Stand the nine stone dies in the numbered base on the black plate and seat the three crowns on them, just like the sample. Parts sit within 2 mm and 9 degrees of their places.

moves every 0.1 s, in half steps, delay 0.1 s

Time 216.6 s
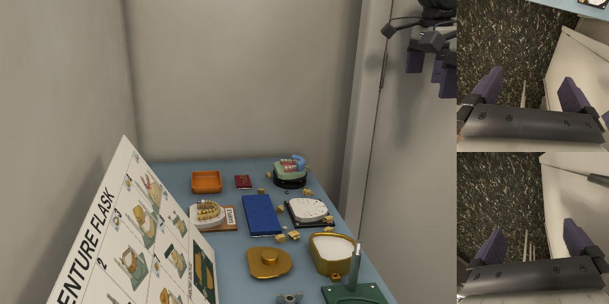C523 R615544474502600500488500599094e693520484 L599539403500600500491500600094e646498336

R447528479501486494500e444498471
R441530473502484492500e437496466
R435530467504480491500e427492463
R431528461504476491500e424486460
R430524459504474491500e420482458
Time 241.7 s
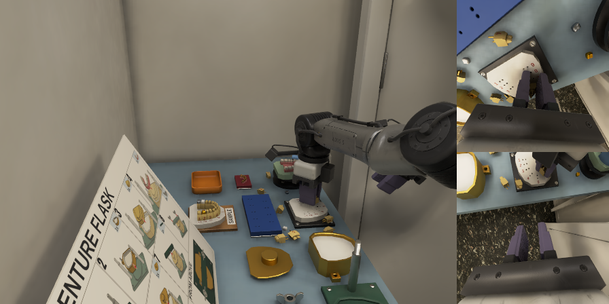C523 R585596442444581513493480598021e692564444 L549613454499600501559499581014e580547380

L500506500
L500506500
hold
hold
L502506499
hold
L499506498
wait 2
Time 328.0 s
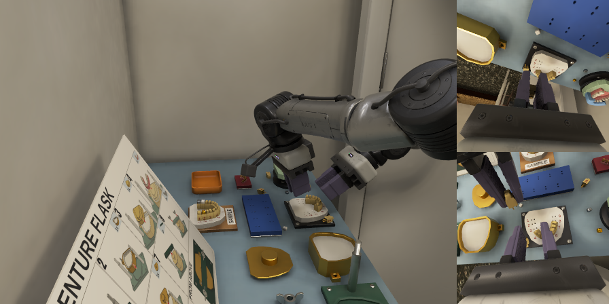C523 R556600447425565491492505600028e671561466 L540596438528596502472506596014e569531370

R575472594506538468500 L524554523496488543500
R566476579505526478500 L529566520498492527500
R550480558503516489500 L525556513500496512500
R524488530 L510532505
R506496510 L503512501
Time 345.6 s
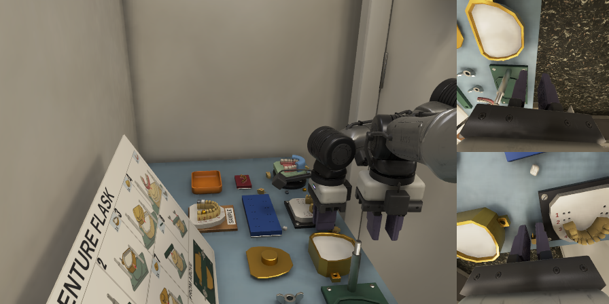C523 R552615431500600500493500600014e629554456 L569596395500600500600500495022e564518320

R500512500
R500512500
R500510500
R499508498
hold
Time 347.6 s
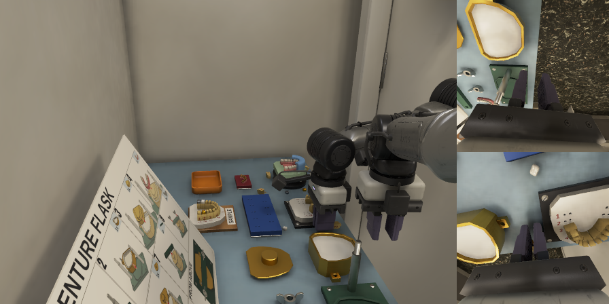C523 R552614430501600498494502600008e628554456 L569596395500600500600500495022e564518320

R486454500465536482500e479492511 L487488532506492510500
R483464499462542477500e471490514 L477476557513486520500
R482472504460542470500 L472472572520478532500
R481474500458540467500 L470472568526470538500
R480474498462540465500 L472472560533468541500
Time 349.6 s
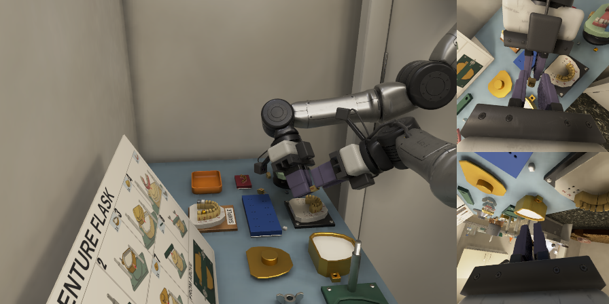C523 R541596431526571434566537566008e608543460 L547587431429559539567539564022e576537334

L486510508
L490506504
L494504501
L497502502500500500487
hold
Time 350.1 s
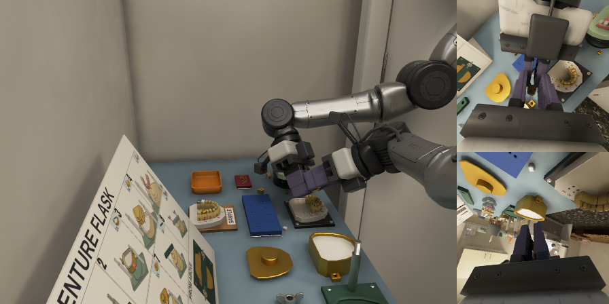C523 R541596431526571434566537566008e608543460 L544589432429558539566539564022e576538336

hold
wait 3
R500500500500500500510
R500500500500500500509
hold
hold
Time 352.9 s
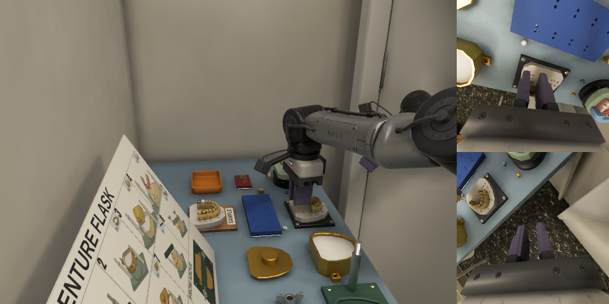C523 R586598471444582513542514590017e693556473 L541605441499600501476499597013e579539371

R499502498 L504512500500500500500
hold
hold
L497502499
L497504499
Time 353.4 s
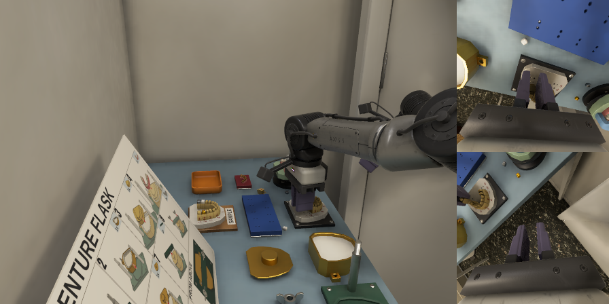C523 R586598471444582513542514590017e693556473 L542609442500600500475500597013e581540373

L496506500
L498506501
L500506500
L500504500
L500504500
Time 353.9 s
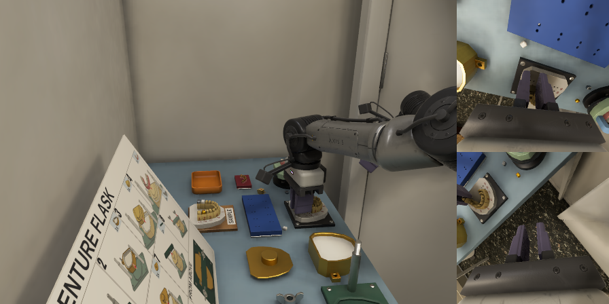C523 R586598471444582513542514590017e693556473 L542611442500600500475500597013e581540374

hold
L500502500500500500500
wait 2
L500500500
L502498499
L504498500
L506500501
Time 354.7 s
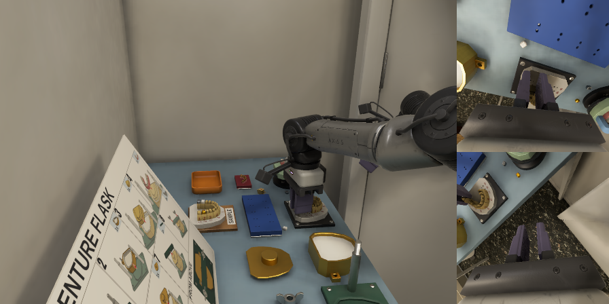C523 R586598471444582513542514590017e693556473 L542611442500600500475500597013e581540374

hold
L503502501501500497500
L502504499
L500506500500500500500
L500508500
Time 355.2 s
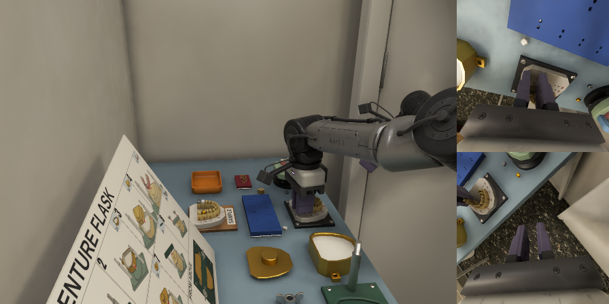C523 R586598471444582513542514590017e693556473 L543611442501600500475500597013e581540374

L500510500
L500510500
L500510500
hold
hold
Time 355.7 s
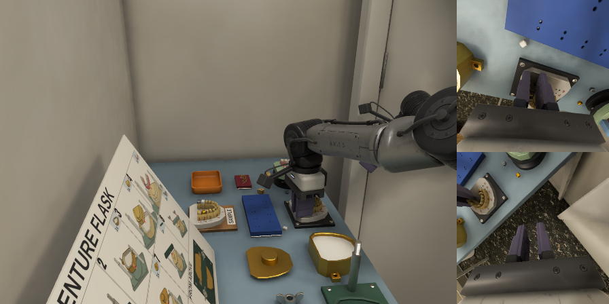C523 R586598471444582513542514590017e693556473 L543613442501600500475500597013e582540376

hold
L500500500
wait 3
L500500500500500500510
L500500500500500500505
hold
hold
R487502499500500500511 L500488500502504499500
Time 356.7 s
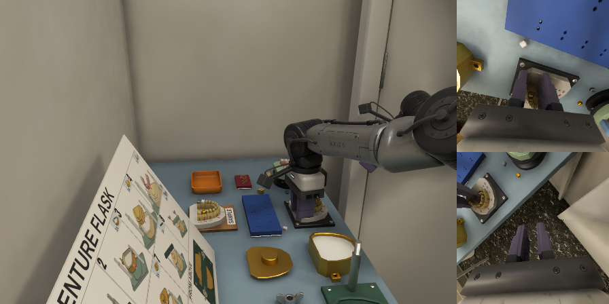C523 R586598471444582513542514590017e693556473 L543613442501600500475500597023e582540376

R453504501500500496500 L500456500504512495500
R418508501498500489500 L497438499509526492503
R394510500497498483500 L491444501518550487500
R387512500494498475500 L494462501525570484500
R387512500493498469500 L497474502530576484500
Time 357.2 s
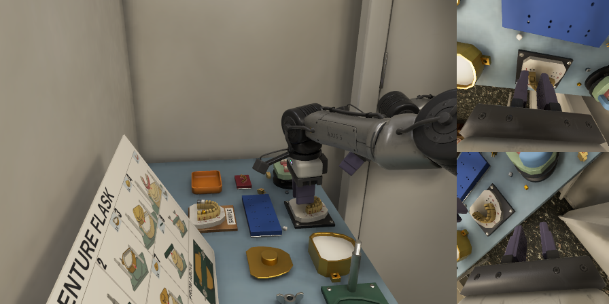C523 R572600471450586512542512590028e676560473 L542603442507600507496494600019e578539370

R387510500492496465500 L498482501535576485500
R388512499493496462500 L497484502540574489500
R393514498492496460500 L495484503541570493500
R405516498491496463500 L496486500540564496500
R417518500492498468500 L497488502541560498500
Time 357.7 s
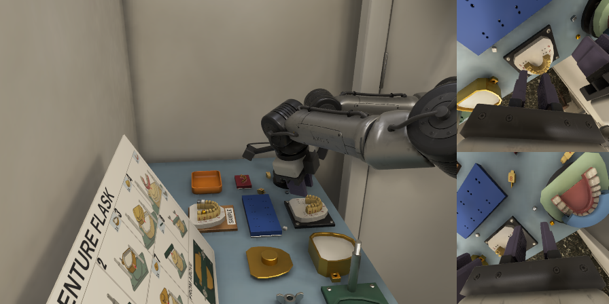C523 R542604471480598505542504591028e633556472 L542598442529592526556462573021e574536366

R442528501494498475500 L496486500543558501500
R467538500497498483500 L491480501546556502500
R488532500 L492484498532538502500
L497494499513516501500
L503500501503504501500
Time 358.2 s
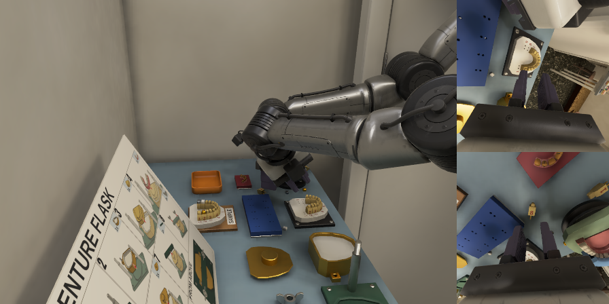C523 R528610471500600500541500591028e606542471 L540594443544581539580445524021e572534366

hold
R501502502500500500481
hold
R500500500
hold
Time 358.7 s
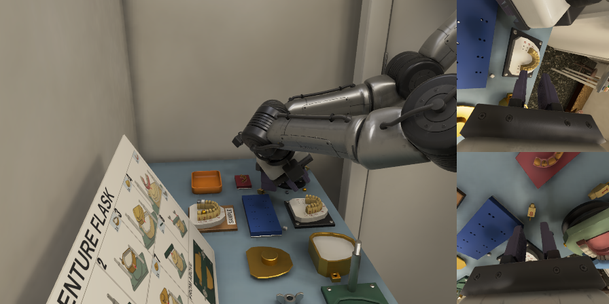C523 R528611471500600500541500591022e606542471 L540593443545580540581444519021e572534366

hold
hold
hold
R502510499
R504520500500502500500
R503518501
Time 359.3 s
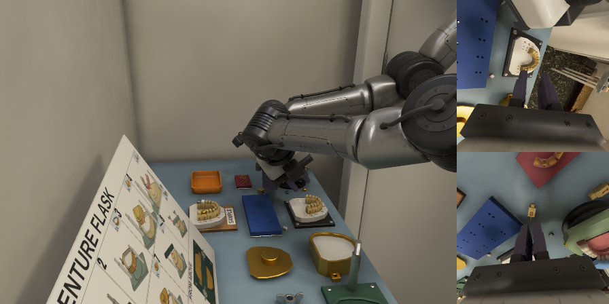C523 R528612471500600500541500591007e606542471 L540593443545580540581444519021e572534366

hold
R500500500
hold
hold
R501504502
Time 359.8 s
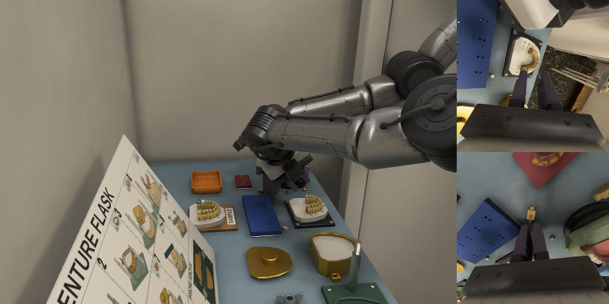C523 R528614470500600500542500591007e606542471 L540593443545580540581444519021e572534366

R500508500
R500512500
R500512500
R500512500
R498510501
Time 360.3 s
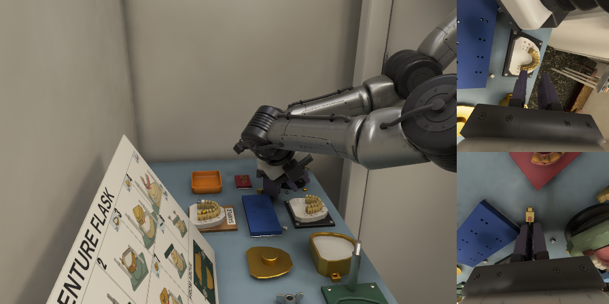C523 R528616471500600500542500591007e605541470 L540593443545580540581444519021e572534366

R498508501
R500506500
hold
hold
hold
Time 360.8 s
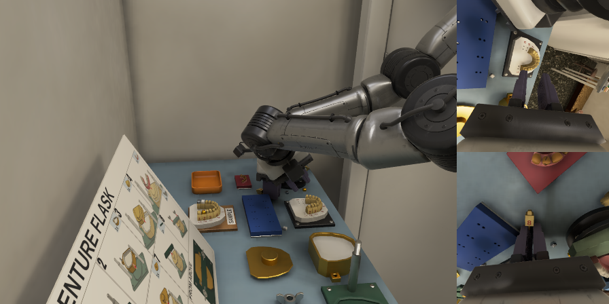C523 R528618471500600500542500591007e603540470 L540593443545580540581444519021e572534366

hold
R500500500500500500493
hold
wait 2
R500498500
R500486500
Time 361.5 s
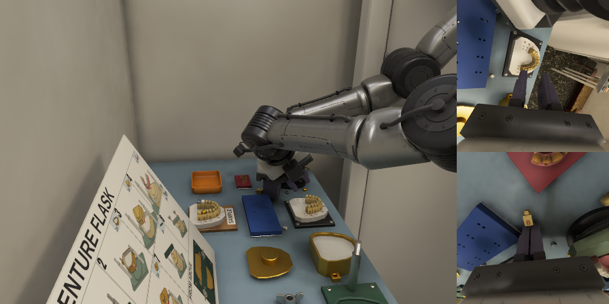C523 R528618471500600500542500591000e603540470 L540593443545580540581444519021e572534366

R500468500499500503500
R502450492499494513500
R506438482494486525500
R513446471494480539500
R516460464494474551500
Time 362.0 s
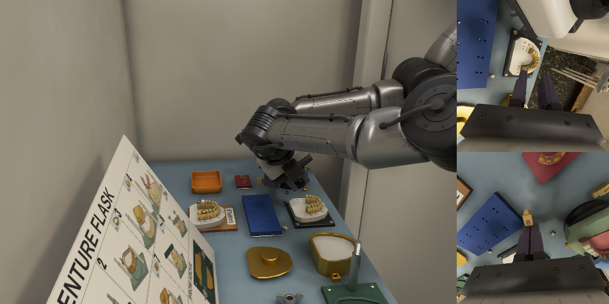C523 R528608469490600498537506593000e613547471 L540593443545580540581444519021e572534366

R517472459496472554500
R517478459497474556500
R516484457501476558500e592528511
R519488455504476559500e587522512 L500496500498500501500
R523490453504476559500e583516505 L497478499485506507500
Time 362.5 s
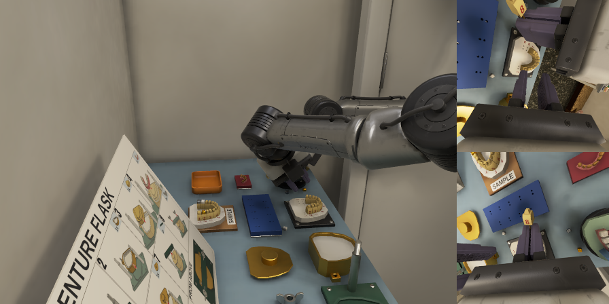C523 R533600459447584488508519598001e639558472 L540593443545580540581444519021e572534366

R525494449507480560500e577512499 L493460497471512514500
R527498445509482560500e570508492 L489456497461518517500
R532502442510484557500e561506481 L495470496459518518500
R536508444509490544500e548504470 L506498499470514512500
R530512450505494527500 L513524499483508506500
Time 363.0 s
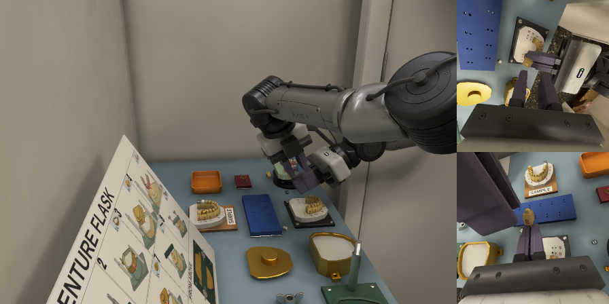C523 R540599445414547480482509598001e658561471 L538585442538591513589460522021e566527370

R517508471501498513500 L509522499492504503500
hold
R498500501
hold
L502500499500502500500
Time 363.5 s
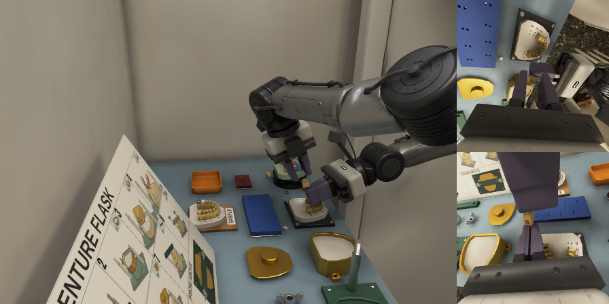C523 R544601439409536479479504598001e662561466 L540589442536593504591464522021e567527373

L502500499503510501500
L501500502506520501500
L502498503507526500500
L504498502507526500500
L504498502507526500500
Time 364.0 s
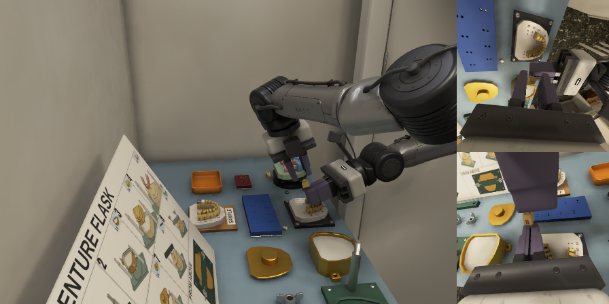C523 R544601438409536478479505598001e662561466 L541589442536593503593464509021e567527374

L506500501507524500500e494492501
L506504501504516500500
L504512500
L507518500
L509520499
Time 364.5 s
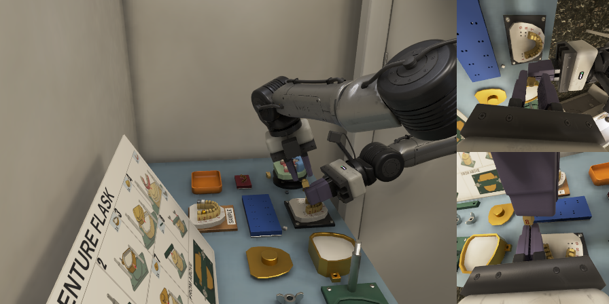C523 R544601439409536479479505598001e662561466 L542589443536593501593464492021e566526375

L507516500
L504512500
L503508501
L501504502500500500487
hold
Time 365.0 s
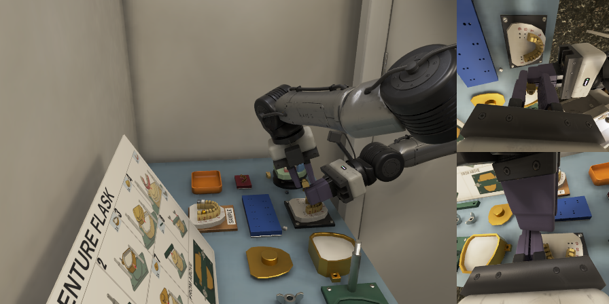C523 R544601439409536479479505598001e662561466 L543593442536593501593464492021e568527375

hold
hold
R500500500500500500510
R500500500500500500509 L500500500
hold
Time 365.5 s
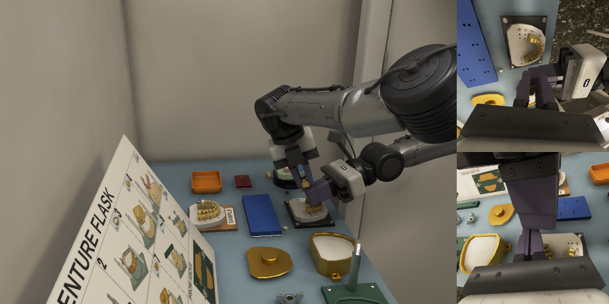C523 R544601439409536479479505598001e662561466 L543594443536593501593464492013e568527376

hold
R504500500 L498498501498496501500
R527502497 L493492507492476505500
R548500494500500500511 L485486514484452512500
R557482478 L487494520477432517500
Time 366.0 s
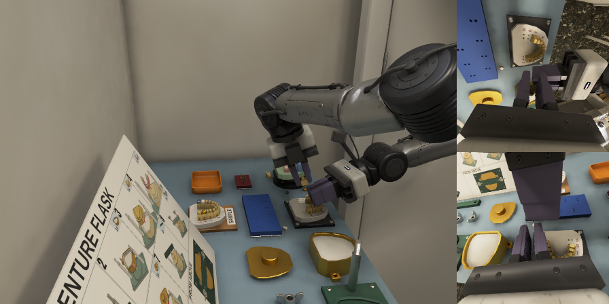C523 R546601438409536478479505598010e664561466 L542593443535594501594465500013e568527376

R553462464 L490508522477420519500
R539460461 L490516522478416521500
R529470470 L490518522480414522500
R512482485 L490522525485414521500
L494526525489414521500
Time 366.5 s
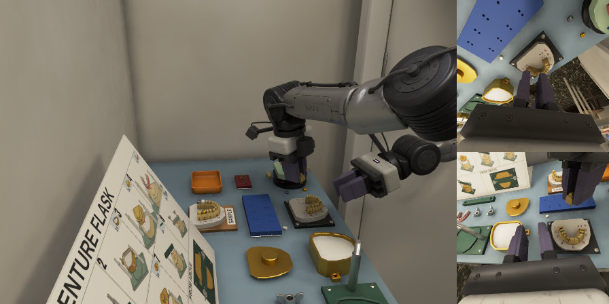C523 R559593431409536479479505598021e678559459 L539595449515599500567489573013e571528380

R500500500 L499534524492412521500e522512524
L501544521496418519500
L510552513499444513500
L518552506500474507500
L513536499499492503500
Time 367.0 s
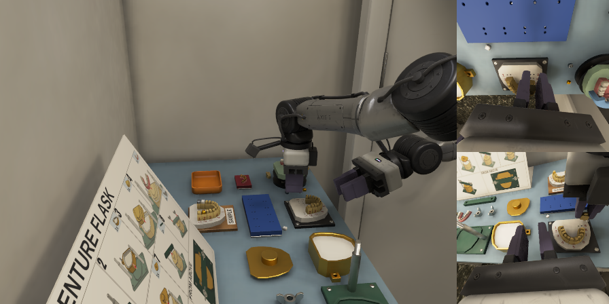C523 R559593431409536479479505598021e679559458 L540606454500600500510500600013e577531388

hold
hold
hold
L498504501500500496500
L499506503500500493500
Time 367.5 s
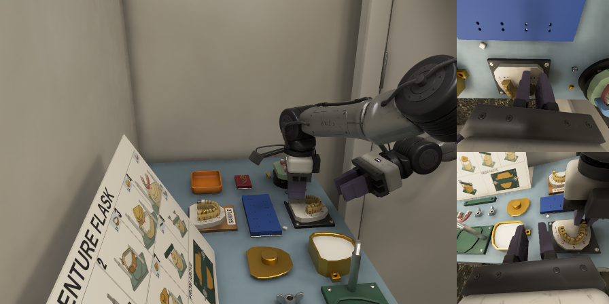C523 R559593430409536478479505598021e679559458 L541609454500600500508500600013e580532389

L498506504501500494500
L498506501
L499506498
L502504499
hold
hold
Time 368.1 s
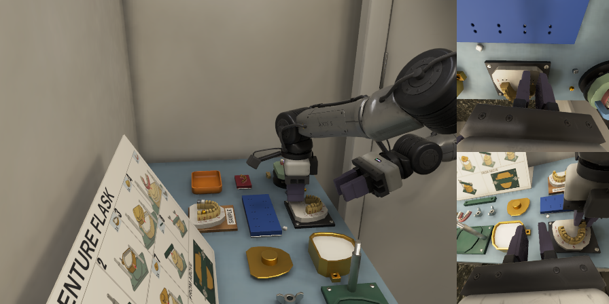C523 R559593430409536478479505598021e679559458 L541611455503600500508500600013e580531393

hold
L500500500
L503498501
L507498500
hold
L503502498
hold
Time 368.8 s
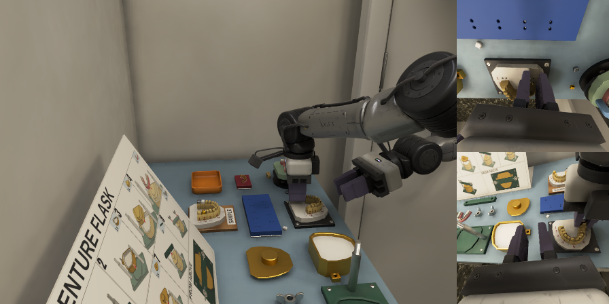C523 R559593430409536478479505598021e679559458 L542611455503600500508500600013e580531391

L500504500
L500508500
L500510500
L500510500
L500510500
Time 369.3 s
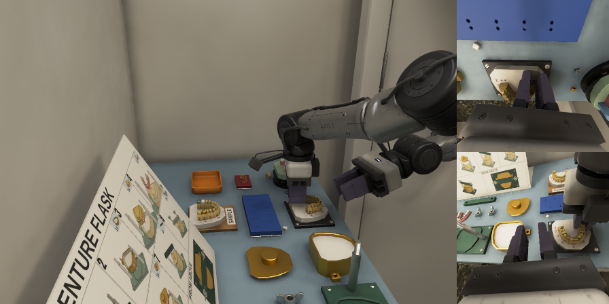C523 R559593431409536479479505598021e679559458 L542612455503600500508499600013e581531393

L500508500
hold
hold
L500500500
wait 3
L500500500500500500510
L500500500500500500505
hold
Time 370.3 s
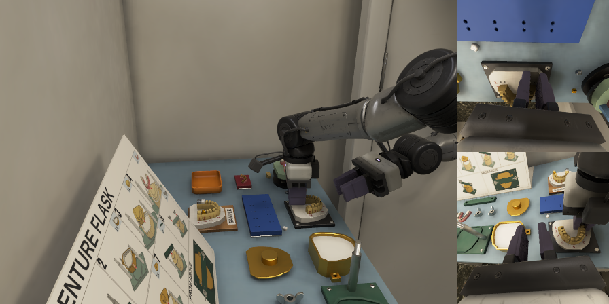C523 R559593431409536478479505598021e679559458 L542613455503600500508500600013e581531394

hold
hold
L500488500
L500472500
L499456498
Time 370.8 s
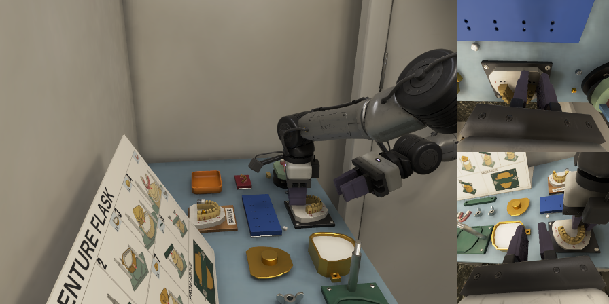C523 R559593431409536478479505598021e679559458 L542612455503600500508500600018e581531393

L500446500
L500460500
L500484500
R500500500
hold
